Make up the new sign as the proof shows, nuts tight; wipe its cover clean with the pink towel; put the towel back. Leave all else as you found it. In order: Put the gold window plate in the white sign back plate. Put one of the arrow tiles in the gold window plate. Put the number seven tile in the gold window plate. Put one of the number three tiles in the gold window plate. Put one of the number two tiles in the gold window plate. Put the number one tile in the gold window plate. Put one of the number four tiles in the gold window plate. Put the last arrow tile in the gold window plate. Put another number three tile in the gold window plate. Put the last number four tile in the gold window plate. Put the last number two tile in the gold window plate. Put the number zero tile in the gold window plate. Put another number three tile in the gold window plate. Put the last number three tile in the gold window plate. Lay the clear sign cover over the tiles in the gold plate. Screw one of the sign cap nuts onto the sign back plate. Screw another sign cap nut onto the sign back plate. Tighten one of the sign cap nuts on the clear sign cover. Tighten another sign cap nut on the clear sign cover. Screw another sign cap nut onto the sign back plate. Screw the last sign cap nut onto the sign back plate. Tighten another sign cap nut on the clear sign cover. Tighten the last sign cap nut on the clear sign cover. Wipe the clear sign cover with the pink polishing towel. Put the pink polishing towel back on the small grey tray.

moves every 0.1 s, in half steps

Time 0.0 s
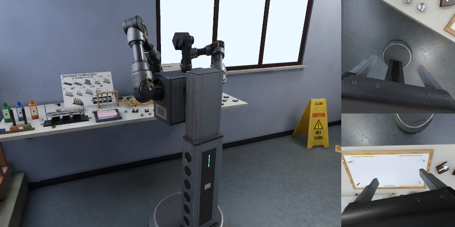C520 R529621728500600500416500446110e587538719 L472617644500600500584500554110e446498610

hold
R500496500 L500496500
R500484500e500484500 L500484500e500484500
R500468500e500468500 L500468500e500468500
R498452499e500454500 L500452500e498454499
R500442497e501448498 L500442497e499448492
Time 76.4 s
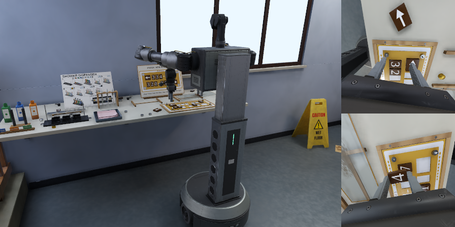C520 R561643770500600500541500409047e616547789 L494641724500600501474499597063e445545710

R381508428500506500500e374514458 L370510457500400500500
R383514429500508500500 L383518460499410502500
R395520439 L410522469499430502500
R412528447500506503500 L437526480500450500500
R441532465500504503500 L466524491500472500500
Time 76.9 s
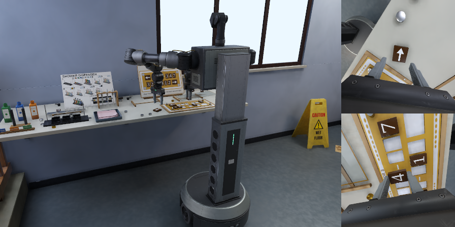C520 R536648755500600500536500407047e588552778 L471646716500600500424500564063e430548684

R463534478 L487518497
R485528493 L500508500
R495522496
R500510500
hold
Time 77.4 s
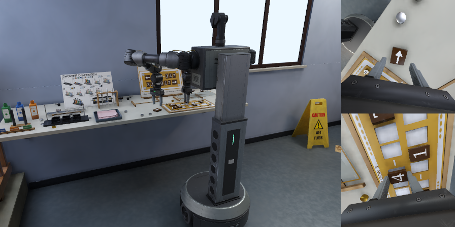C520 R533653753499600500535500406047e584557774 L471648716500600500422500563063e429549682

L500500500
hold
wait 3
L503500500
hold
hold
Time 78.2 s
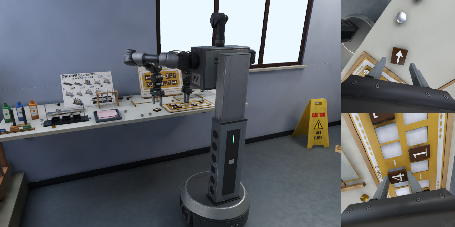C520 R533653753499600500535500406047e584557774 L471648716500600500422500563063e429550683

hold
R502502501
R502504501
R503510502
R502514504
R502518504
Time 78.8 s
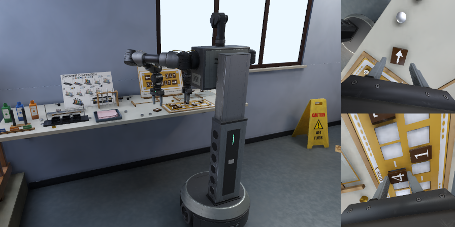C520 R533655754499600500535500406047e584558774 L471648716500600500422500563063e429550683

R502516501
R501512498
R501508498
R500504500
R500502500
hold
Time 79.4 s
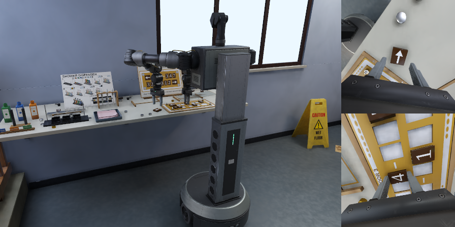C520 R533657754500600500535500406047e584560774 L471648716500600500422500563063e429549683

hold
L500506500
L500514500500498500500
L497526500
L497536500500498500500
L497542498
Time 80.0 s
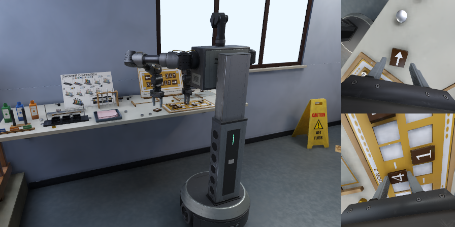C520 R533657754499600500535500406047e584560774 L471652716500600500421500562063e429552683

L498540499
L500530500
R500502500500500500500 L500518500
L500508500
hold
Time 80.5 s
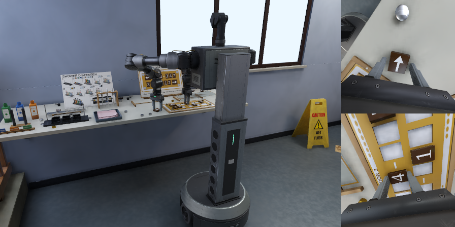C520 R533657754500600500535500406047e584560774 L471658716500600500421500562063e430557684

hold
R500502500500500500510 L500500500500498500474
hold
L502500501500500500500
hold
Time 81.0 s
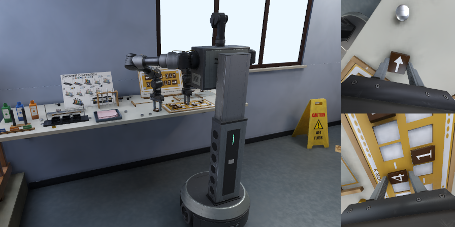C520 R533657754500600500535500406057e583560774 L470659716500600500421500561047e430557684

hold
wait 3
R500492500 L500492500
R502484501 L500482500
R506468505 L506464502500496500500
R516458512500502500506 L516452505500488500500
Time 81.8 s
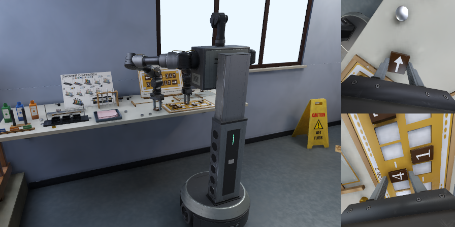C520 R533655754500600500535500406057e584559775 L470657716500600500421500561047e430555683

R533452532500508500500 L541446513500470500500
R554456551500512500500 L568450524500452500500e530468568
R577464574500516500500 L601460534499428502500
R590472590498518499500 L621470543499412502500
R599478597498518499500 L637480546500400500500
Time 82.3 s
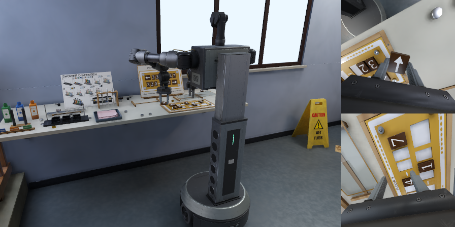C520 R547645767500600500526500403063e599551784 L488645722500600500402500522047e438549701

R602478600500520500500 L642484547500396500500
R602482597500520500500e612476533 L640488546501396498500e622490623
R600486596500520500500e608476525 L639490544500396500500
R601488598500520500500 L639494544500396500500
R602490600500520500500 L642498547498396499500e645486585
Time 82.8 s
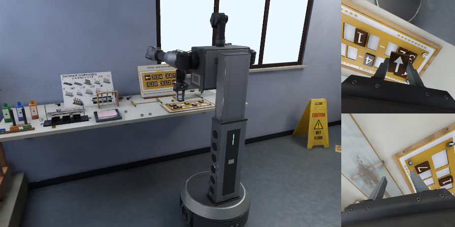C520 R568641788500600500512500401063e626546792 L517643732499600500414499448047e467548730

R604494601501520498500 L641502548501396498500e639488570
R602498600501522498500 L641506548503396500500e636500558
R602500597501522498500 L640510546501396498500e633526542
R601502598500520500500 L636514545501398498500e627530533
R602504600500520500500 L626520542500404500500
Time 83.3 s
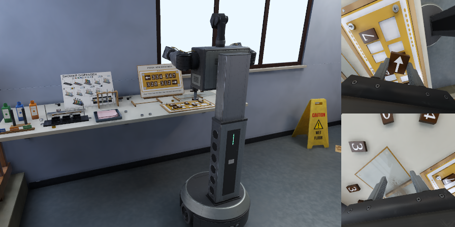C520 R595640814500600500493500400063e645546792 L554644744500600500490500400047e499550743

R601508598500520500500 L608526535500418500500
R596514592501520498500 L577534526501442498500
R585518583501518498500 L547536518503462500500
R562522563501514498500e499514502 L519532508
R543526542501510498500 L506522502
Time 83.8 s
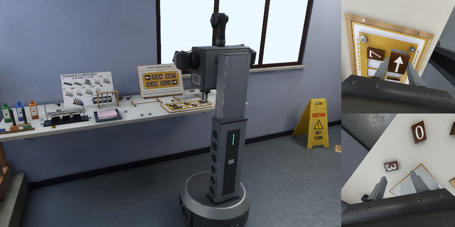C520 R616644835500600499478499402063e651549792 L571652750499600500535500406047e517558745

R522522523 L497510500
R509518507
R500510503 L498500499
L500500500500498500500
hold
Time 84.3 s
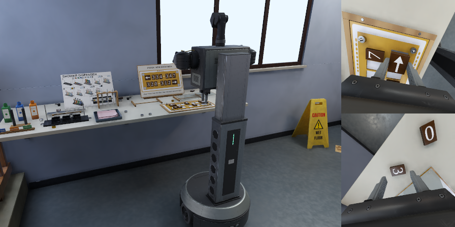C520 R619648838500600500476500403063e650551792 L571653750500600500535500406047e517559745

hold
hold
hold
hold
L498500499
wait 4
L500504500
L500508500
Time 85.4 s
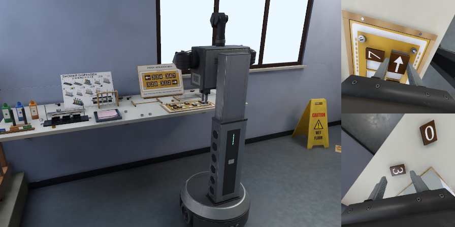C520 R619648838501600500476500403063e650551792 L571654750500600500535500406047e516560745

L500514500
L498514499
L498514499
L500512500
L500508500
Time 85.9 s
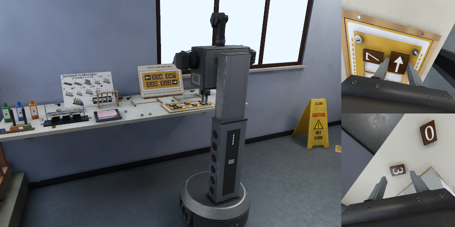C520 R619648838501600500476500403063e650551792 L571657750500600500536500407047e517562744

hold
hold
R500504500
R501512498
R501526498
R503536500
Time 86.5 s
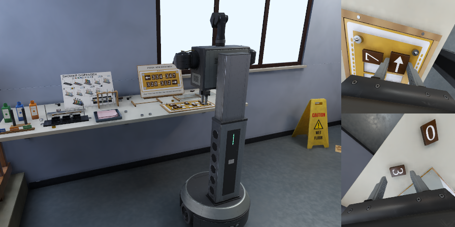C520 R619650838501600500476500403063e650553792 L571657750500600500535500406047e517562744

R502542501499500502500
R500540500
R500532500
R498518499
R500508500
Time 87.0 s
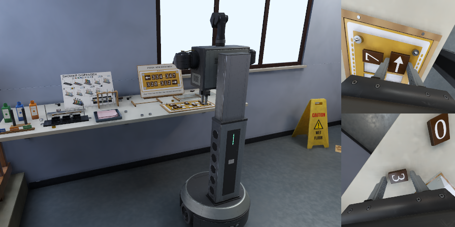C520 R619658838500600499476499403063e647559792 L571657750500600500535500406047e517562744

hold
R500500500
R498500499502500501474 L500500500500500500510
hold
hold
